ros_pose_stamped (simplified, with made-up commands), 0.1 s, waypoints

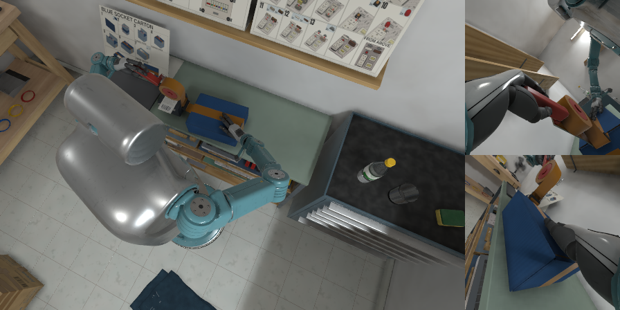R 424 11 903, 9 36 -93, 22 90 37, 29, tips 55 104 75, 27 143 97, 4 153 102. L 293 423 1132, 43 -79 -44, -18 40 -90, 16, tips 13 -31 123, 21 -61 126, 2 -63 126. Base. Camera 45 -369 2072, 24 24 -94, 69 -73 -1
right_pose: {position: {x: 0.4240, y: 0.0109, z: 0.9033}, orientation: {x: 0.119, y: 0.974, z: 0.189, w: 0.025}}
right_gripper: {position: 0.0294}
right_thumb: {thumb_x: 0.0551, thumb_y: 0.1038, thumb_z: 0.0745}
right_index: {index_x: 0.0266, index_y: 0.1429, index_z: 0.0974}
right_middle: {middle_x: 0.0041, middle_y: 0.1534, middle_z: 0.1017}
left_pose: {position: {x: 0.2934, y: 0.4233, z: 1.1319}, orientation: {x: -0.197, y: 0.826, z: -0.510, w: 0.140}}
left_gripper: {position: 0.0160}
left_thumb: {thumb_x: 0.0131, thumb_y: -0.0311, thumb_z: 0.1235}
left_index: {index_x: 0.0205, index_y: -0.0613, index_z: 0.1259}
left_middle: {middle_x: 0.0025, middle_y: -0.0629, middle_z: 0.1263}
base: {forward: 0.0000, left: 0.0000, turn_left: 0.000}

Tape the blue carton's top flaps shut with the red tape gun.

right_pose: {position: {x: 0.4227, y: 0.0076, z: 0.8942}, orientation: {x: 0.124, y: 0.978, z: 0.165, w: 0.020}}
right_gripper: {position: 0.0146}
right_index: {index_x: 0.0256, index_y: 0.1357, index_z: 0.1046}
right_middle: {middle_x: 0.0041, middle_y: 0.1432, middle_z: 0.1118}
left_pose: {position: {x: 0.2990, y: 0.4177, z: 1.1248}, orientation: {x: -0.196, y: 0.826, z: -0.510, w: 0.139}}
left_gripper: {position: 0.0007}
left_thumb: {thumb_x: 0.0197, thumb_y: -0.0577, thumb_z: 0.1133}
left_index: {index_x: 0.0202, index_y: -0.0412, index_z: 0.1175}
left_middle: {middle_x: 0.0038, middle_y: -0.0506, middle_z: 0.1203}
base: {forward: -0.0001, left: 0.0003, turn_left: -0.001}
